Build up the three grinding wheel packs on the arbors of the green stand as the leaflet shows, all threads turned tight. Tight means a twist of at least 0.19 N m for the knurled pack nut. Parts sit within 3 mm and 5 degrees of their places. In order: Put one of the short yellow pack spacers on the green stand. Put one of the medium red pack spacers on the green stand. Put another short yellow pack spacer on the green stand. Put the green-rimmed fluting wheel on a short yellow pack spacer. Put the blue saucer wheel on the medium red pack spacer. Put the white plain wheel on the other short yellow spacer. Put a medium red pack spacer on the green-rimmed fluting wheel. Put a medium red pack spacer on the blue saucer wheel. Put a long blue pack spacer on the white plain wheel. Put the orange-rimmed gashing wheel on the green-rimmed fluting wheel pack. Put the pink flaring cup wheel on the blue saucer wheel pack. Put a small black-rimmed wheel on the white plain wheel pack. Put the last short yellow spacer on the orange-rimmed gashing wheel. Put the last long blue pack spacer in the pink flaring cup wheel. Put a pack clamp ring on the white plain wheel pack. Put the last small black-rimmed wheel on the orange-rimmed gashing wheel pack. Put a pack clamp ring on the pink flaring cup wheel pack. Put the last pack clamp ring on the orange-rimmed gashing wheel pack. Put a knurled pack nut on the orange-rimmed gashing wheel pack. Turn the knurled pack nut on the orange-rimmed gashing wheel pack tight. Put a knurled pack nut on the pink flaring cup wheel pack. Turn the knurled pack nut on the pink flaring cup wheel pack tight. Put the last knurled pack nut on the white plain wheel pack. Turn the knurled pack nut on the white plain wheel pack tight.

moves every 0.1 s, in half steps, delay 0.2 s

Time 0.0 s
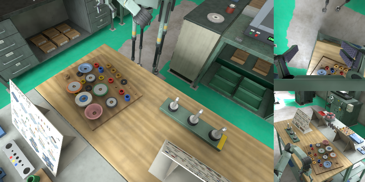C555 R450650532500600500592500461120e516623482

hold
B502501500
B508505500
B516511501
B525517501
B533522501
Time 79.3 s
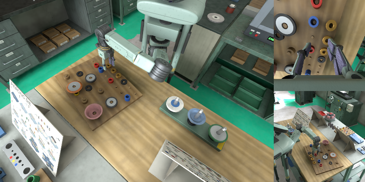C555 R459679430500600501564500577052e535631377

R415516556e392528527
R432516544500500500500e416522528
R450512532e447508524
R472506517e472502515
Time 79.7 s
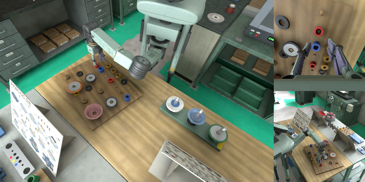C555 R441683443501600500564499577052e510634383

R485502506
hold
R498500500
hold
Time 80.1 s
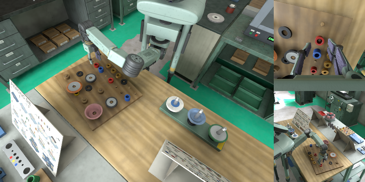C555 R435684446501600500563499577052e502635387

hold
R500522500
R502542500
R502548500
R500540500
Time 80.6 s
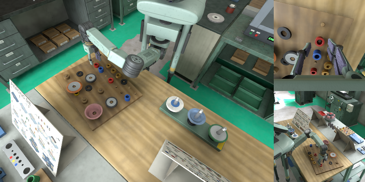C555 R435687446500600500563500577052e502636387

R500526502
hold
R500500500
R500498500500500502470
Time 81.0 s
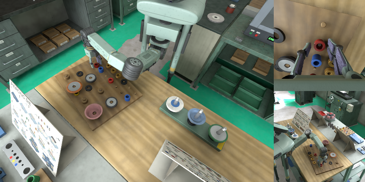C555 R435694446500600500563500577052e502640385

hold
hold
hold
hold
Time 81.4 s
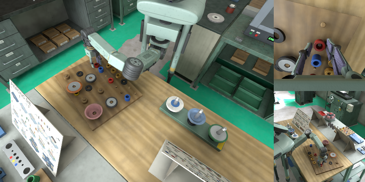C555 R435694447500600500563500577041e502639385

hold
hold
hold
hold
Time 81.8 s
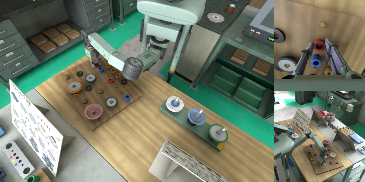C555 R435694447500600500563500577035e502639385

hold
R500480500
R500454498
R502432496
R511422493
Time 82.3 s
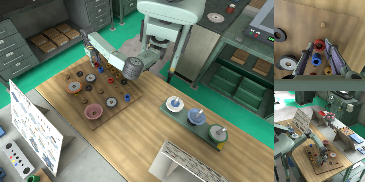C555 R435689446499600500563500577034e502637386

R535430478
R559446461
R577464447
R586476440
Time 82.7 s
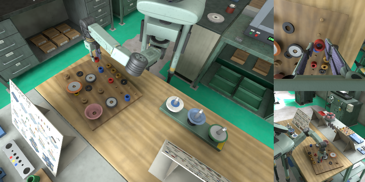C555 R440676443499600500563501577034e506632386

R590484438
R590484438e592524469
R588484440e592526475
R590484438e608506489
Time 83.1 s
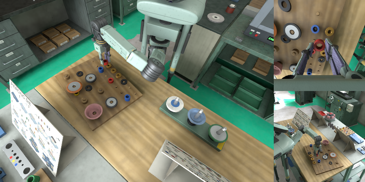C555 R458670430499600500563501577034e526633378

R588484440e617492502
R590482438e621490513
R588482438e618494520
R590482438e617494530
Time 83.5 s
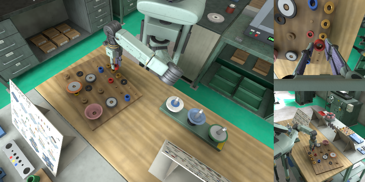C555 R477667417499600500563501577034e549635375

R588484440e612494538
R588484440e611490550
R590482440e606488559
R590482438e597492562
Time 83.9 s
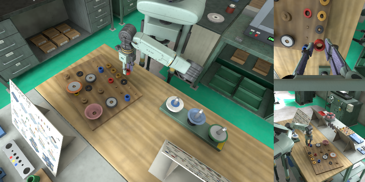C555 R496663404499600500564500577034e575634381

R588482438e587490567
R586482442e574488569
R586482442e565490566
R588484440e556486567
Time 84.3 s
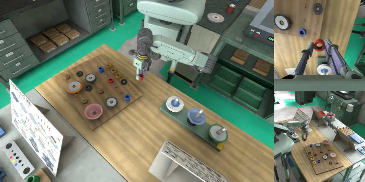C555 R516659391499600501564500577034e597633394

R588486438498500498500e545492558
R588486438e538492555
R586490438e531494548
R588492438e525494541
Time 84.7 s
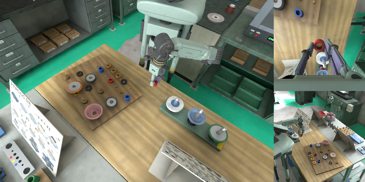C555 R535655378499600500564500577034e610631408

R588494438e520496535
R590496436e515506522
R588498438e510504515
R588500438e507502509
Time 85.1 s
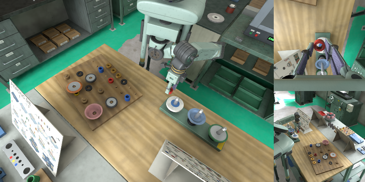C555 R556653363499600500564500577034e616631418

R586500438e503502504
R588502436e498498500
R588502436e495500493
R588500436
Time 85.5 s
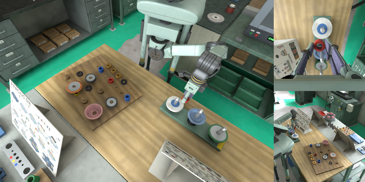C555 R573653351499600501564500577034e617631419

R586500438
R588502436
R586504436
R584508436
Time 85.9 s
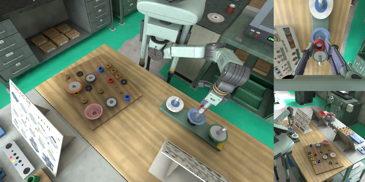C555 R592653337499600501564500577034e616632416

R580518435
R574526438
R556526452
R536520466
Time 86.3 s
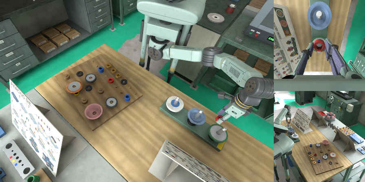C555 R612656323499600501564500577034e608633404

R516510482
hold
hold
hold
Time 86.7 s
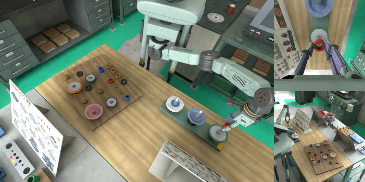C555 R618659318500600500564500577034e604634400

hold
hold
R498500498
hold
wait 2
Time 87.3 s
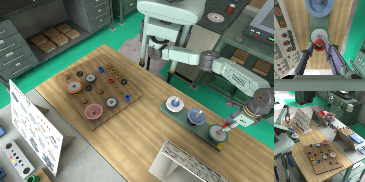C555 R617659318500600500564500577034e604634400

R500510500
R500522500
R500526500
R500524500
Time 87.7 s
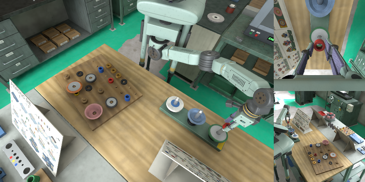C555 R617660318500600500564500577034e605635400

R500534500
R500546500
R500554500
R500554500
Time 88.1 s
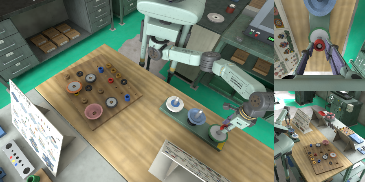C555 R617666318500600500564500577034e608638402

R500542500500500502500
R500528500
R498514500
hold
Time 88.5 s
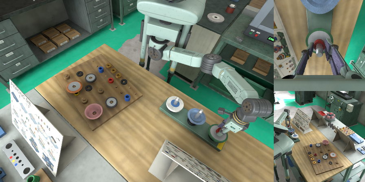C555 R617677318500600500564500577034e613644404

hold
R498500500500500500514
hold
hold
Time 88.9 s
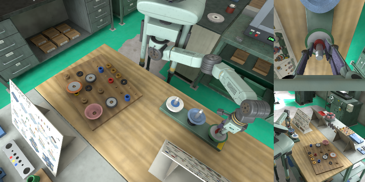C555 R617678318500600500564500577034e613645404

hold
R502496500
R502478500
R500454500
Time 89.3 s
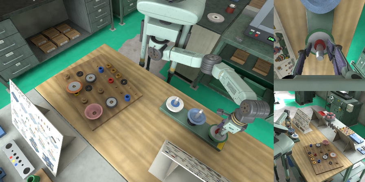C555 R617678318500600500564500577049e613645404

R500430500
R496416502
R478422515
R456438533
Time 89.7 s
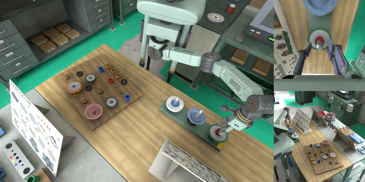C555 R617667318500600500564500577049e610640402

R432464548
R416486560
R410500566
R407502567e529490548
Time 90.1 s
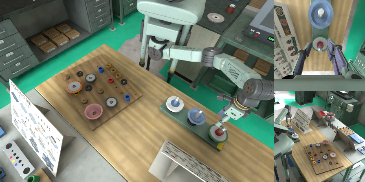C555 R606656326500600499564500577049e610633406

R408502565e519486541
R410500566e513490530
R408502565e510504515
R407500567e507504509
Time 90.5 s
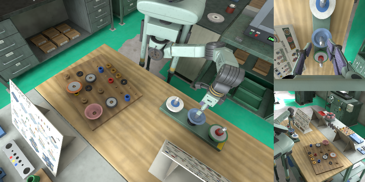C555 R586656340501600499564500577049e616631417

R407500567
R408500565e498500498
R408502564e495500489
R406506563e490502481
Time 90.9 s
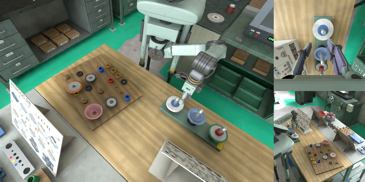C555 R564656356501600499563500577049e618631420

R406508561e485498476
R404512561e479494473
R404518559e476494467
R403522557e471494460
